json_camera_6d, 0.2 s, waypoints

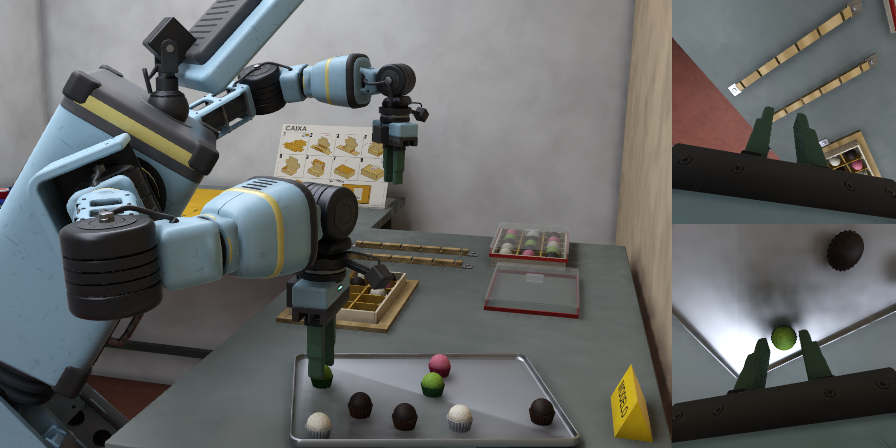R -20 186 1111, -1 98 22, -28 20 -94, 35. L 124 -101 1789, -1 98 22, 48 19 -86, 25. Base. Camera 458, 1 -98 -22
{"right": {"position": [-0.020, 0.186, 1.111], "rotation": [0.961, 0.071, -0.267, -0.276, 0.205, -0.939], "gripper": 0.035}, "left": {"position": [0.124, -0.101, 1.789], "rotation": [0.878, -0.092, 0.470, 0.478, 0.195, -0.856], "gripper": 0.025}, "base": [0.000, 0.000, 0.000]}

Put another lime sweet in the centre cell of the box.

{"right": {"position": [-0.019, 0.189, 1.111], "rotation": [0.961, 0.070, -0.267, -0.276, 0.206, -0.939], "gripper": 0.035}, "left": {"position": [0.124, -0.101, 1.789], "rotation": [0.878, -0.091, 0.470, 0.479, 0.196, -0.856], "gripper": 0.025}, "base": [0.000, 0.000, 0.000]}
